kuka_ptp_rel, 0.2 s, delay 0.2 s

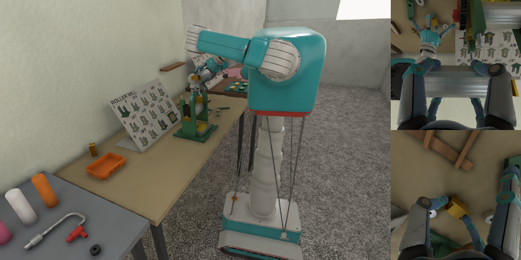R joints 50 47 -65 82 -107 72 55, 470 -267 23, -4 10 -99, -97 22 6, 42, tips 0 -28 123, 95 0 110, 0 27 123, -92 0 112. L joints 106 3 -84 99 -128 88 -114, 390 -147 299, 72 -16 -68, -32 79 -52, 73, tips 0 44 123, 45 0 123, 0 -42 123, -43 0 123. Torso joints 490. Base. Camera 98 994 619, 26 -83 -49, -96 -26 -6

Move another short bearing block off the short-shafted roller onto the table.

R: PTP_REL {A1 2.58, A2 2.12, A3 0.92, A4 3.70, A5 1.97, A6 4.29, A7 2.25}
R: GRIP(41.7)
L: GRIP(58.2)
L: SET_thumb({thumb_x 0.0, thumb_y 0.0, thumb_z 1.0})
